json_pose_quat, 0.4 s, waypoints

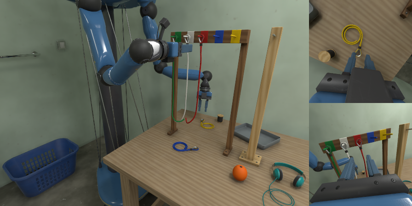R 551 -109 506, 14 99 0, 99 -14 0, 36. L 470 301 85, 9 -26 -96, -93 -37 2, 30. Base. Camera 928 -754 547, -60 72 -35, 77 64 -1
{"right": {"position": [0.551, -0.109, 0.506], "rotation": [0.464, -0.536, -0.461, -0.534], "gripper": 0.036}, "left": {"position": [0.470, 0.301, 0.085], "rotation": [0.083, 0.820, -0.556, 0.108], "gripper": 0.030}, "base": [0.000, 0.000, 0.000]}

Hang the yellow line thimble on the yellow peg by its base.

{"right": {"rotation": [0.458, -0.535, -0.463, -0.538]}, "left": {"position": [0.473, 0.302, 0.072], "rotation": [0.081, 0.804, -0.578, 0.115]}, "base": [0.000, -0.001, 0.001]}
